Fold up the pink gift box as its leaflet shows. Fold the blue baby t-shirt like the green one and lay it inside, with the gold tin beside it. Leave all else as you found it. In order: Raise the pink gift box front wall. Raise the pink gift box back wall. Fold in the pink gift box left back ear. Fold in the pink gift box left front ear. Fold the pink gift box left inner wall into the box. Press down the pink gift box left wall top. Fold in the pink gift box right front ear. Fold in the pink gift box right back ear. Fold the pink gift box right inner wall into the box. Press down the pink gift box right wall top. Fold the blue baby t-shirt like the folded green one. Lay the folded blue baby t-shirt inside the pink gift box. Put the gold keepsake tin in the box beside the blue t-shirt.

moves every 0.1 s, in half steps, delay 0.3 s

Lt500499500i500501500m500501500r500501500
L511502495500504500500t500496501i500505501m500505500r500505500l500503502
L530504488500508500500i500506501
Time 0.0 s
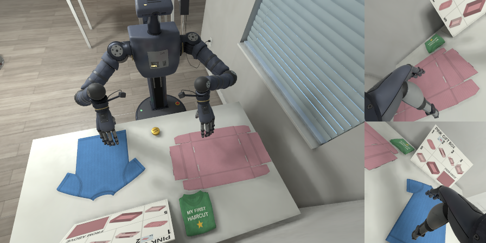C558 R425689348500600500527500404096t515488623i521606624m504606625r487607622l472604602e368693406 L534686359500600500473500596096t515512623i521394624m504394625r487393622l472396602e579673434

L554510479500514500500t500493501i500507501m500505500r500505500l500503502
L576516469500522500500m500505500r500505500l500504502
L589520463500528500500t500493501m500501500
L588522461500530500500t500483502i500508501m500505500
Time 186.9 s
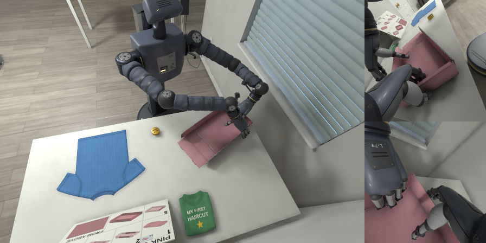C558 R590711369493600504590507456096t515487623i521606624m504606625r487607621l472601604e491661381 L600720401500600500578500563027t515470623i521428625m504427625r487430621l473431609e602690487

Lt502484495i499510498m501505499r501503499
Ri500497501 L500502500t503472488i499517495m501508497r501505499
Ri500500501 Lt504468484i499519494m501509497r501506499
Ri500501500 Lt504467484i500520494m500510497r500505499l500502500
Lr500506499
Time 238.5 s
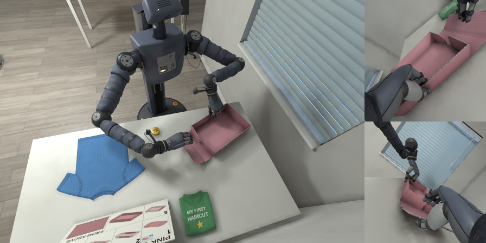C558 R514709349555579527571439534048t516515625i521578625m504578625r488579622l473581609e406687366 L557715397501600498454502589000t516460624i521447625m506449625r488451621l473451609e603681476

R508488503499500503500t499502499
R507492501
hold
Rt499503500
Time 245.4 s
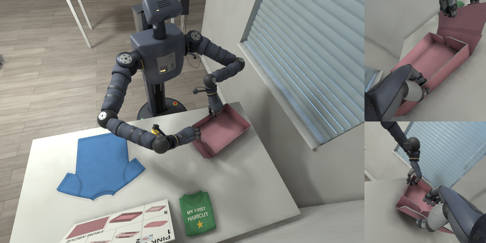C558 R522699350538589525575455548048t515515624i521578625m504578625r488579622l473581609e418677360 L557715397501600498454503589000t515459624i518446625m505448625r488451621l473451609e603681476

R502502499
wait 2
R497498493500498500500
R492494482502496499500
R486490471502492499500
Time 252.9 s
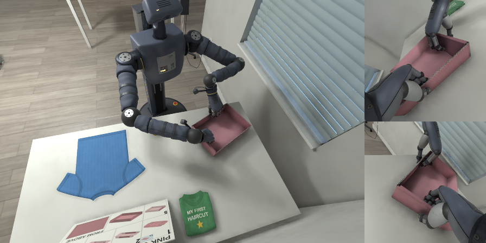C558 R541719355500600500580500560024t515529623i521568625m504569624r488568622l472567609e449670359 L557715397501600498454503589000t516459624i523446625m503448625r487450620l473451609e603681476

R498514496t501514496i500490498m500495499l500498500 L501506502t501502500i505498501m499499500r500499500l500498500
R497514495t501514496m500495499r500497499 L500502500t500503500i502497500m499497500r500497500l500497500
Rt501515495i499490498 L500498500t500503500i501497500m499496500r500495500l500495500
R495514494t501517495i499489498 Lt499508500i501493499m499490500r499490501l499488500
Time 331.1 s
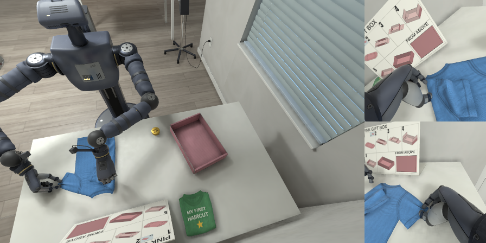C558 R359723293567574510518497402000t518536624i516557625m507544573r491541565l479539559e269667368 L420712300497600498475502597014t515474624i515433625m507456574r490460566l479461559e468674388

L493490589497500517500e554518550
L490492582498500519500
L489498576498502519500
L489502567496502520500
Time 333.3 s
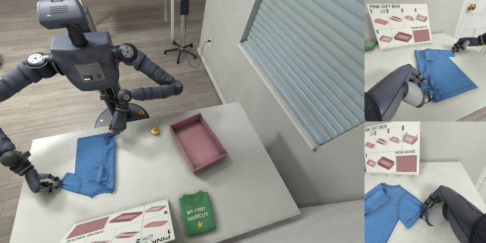C558 R359723293566574510518497402000t518536623i516557625m507544573r491541565l479539559e269667368 L411710361445582485475501597014t515474624i515433625m507456574r490460566l479461559e500692430

hold
L496506497
L493512499
L487518500
L484520499
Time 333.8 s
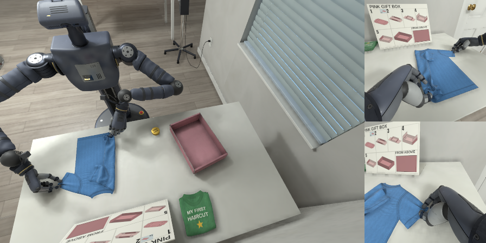C558 R359723293566574510518497402000t518536623i516557625m507544573r491541565l479539559e269667368 L411710361445582484475501597014t515474624i515433625m507456574r490460566l479461559e500692430

L484520499
L486522498
L490520498
L492518497
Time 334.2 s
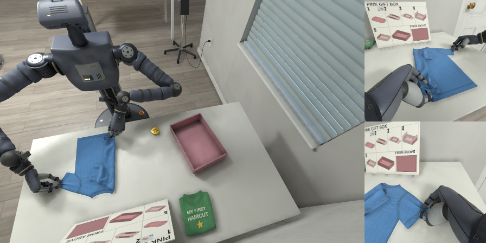C558 R359723293566574510518497402000t518536623i516557625m507544573r491541565l479539559e269667368 L408714361445582485475501597014t515474624i515433625m507456574r490460566l479461559e498695429

L492516497
L494514496
L496510497e499498498
L497508499
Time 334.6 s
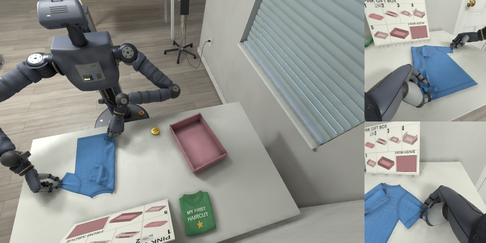C558 R359723293566574510518497402000t518536623i516557625m507544573r491541565l479539559e269667368 L406718361445582485475501597014t515474624i515433625m507456574r490460566l479461559e496698428

hold
hold
hold
Lt500495500i500505500
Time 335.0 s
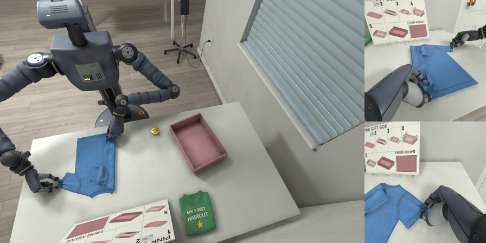C558 R359723293566574510518497402000t518536623i516557625m507544573r491541565l479539559e269667368 L405720360445582485475501597014t515474624i515433625m507456574r490460566l479461559e496698428

hold
Li500505500
Lt500496500i500505500
Lt500496500i500505500
Li501506500
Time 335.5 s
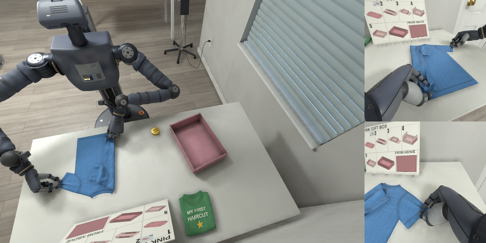C558 R359723293566574510518497402000t518536623i516557625m507544573r491541565l479539559e269667368 L405720360445582485475501597010t515471624i515436626m507456574r490460566l479461559e496698428

Lt500496500i501506500
Lt500496500i501506500
Lt500496500i500506500
Lt500496500i501506499
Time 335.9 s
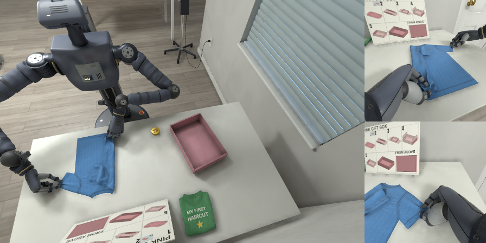C558 R359723293566574510518497402000t518536623i516557625m507544573r491541565l479539559e269667368 L405720360445582485475501597002t515466624i516442626m507456574r490460566l479461559e496698428

Lt500495500i501507498
Lt500494500
Lt500497499i500502499
Lt502481493i503517493m500500499r500500498l500499499
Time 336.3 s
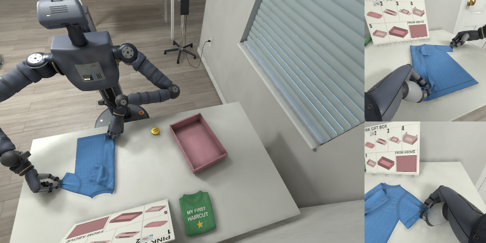C558 R359723293566574510518497402000t518536623i516557625m507544573r491541565l479539559e269667368 L405720360445582485475501597000t515463625i517448626m506456574r490460566l479461559e496698428

Lt504466484i506531483m500500497r500500497l500500498
Lt506455475i509539473l501500497
Lt506456476m500500497r500500497l501499497
Li508537474m500500497r500500497l501499497
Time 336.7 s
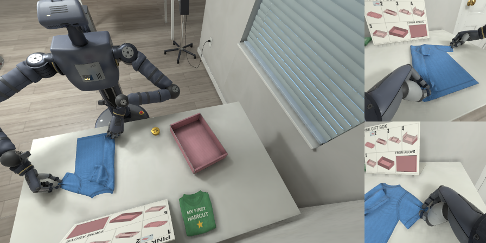C558 R359723293566574510518497402000t518536623i516557625m507544573r491541565l479539559e269667368 L405720360445582485475501597000t514464625i517450625m506456574r490460566l479461559e496698428

Lm500500497r500500497
Lm500500497r500500497l500500498
Lm500500497r500500497l500500498
Lm500500497l500500498
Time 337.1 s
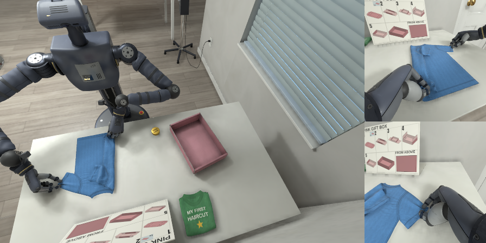C558 R359723293566574510518497402000t518536623i516557625m507544573r491541565l479539559e269667368 L405720360445582485475501597000t512462625i518453624m507456569r490460561l479460555e496698428

Lm500500497r500499498l500499498
Lm500500497r500499498
Lm500499498
Lr500499499l500499499
Lm500499499
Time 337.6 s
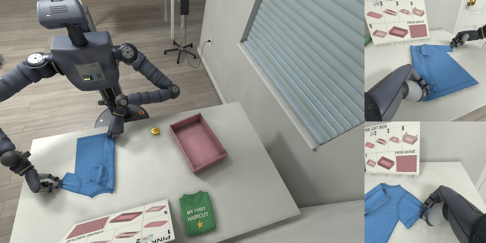C558 R359723293566574510518497402000t518536623i516557625m507544573r491541565l479539559e269667368 L405720360445582485475501597000t512462625i518453624m507456565r490460558l479460552e496698428

Lr499499499
Lr499499499
hold
Lr500498499
L502498499t508462481i507532479
L503494501t507466484i506529483
L506490504t506469486i505527485
L508486507t506471487i505525486
L511482508t506471488i505524487
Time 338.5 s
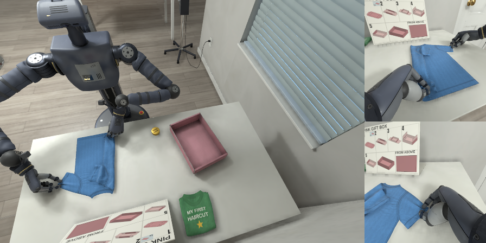C558 R359723293566574510518497402000t518536623i516557625m507544573r491541565l479539559e269667368 L405720360445582485475501597000t512462625i518453624m507455563r490457556l478458551e496698428

L511482508t506472489i504523488
L511484508t506473490i504522489
L512486507502500499500
L514488507501500497500t506474490i504522489
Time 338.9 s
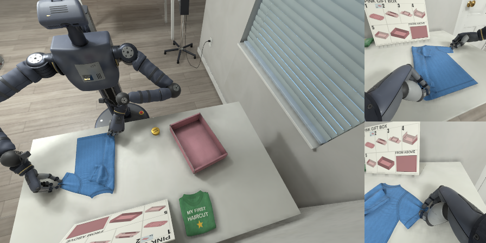C558 R359723293566574510518497402000t518536623i516557625m507544573r491541565l479539559e269667368 L406718362445582484475501597000t512462625i517452624m507455563r490457556l478458551e497696429

L515488508502500495500
L516488510502500495500i504521489
L515488508502500495500
L517490508502500495500t506475490
